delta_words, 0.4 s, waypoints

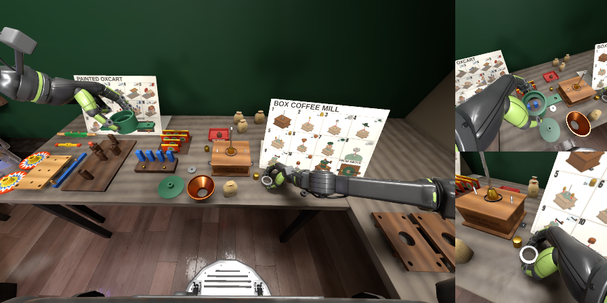R 166 541 344, -50 87 1, 3 0 100, 38, tips 15 20 124, 24 73 125, 6 73 125, -10 40 60, -21 40 54. L -288 238 349, 49 87 -1, -2 0 -100, 52, tips 15 -12 125, 24 -79 125, 7 -79 125, -10 -43 56, -22 -42 51. Base. Head 0 47. Camera 560, 0 73 69, 100 0 0

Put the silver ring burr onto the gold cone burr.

R left 4 up 52 away 2 cw 3 close 15t501523495i499488498m500488496r500501497l500500498 L up 1 tipaway 0 close 15t503470494i498517497m500514496r500501500l500500500 B500500500
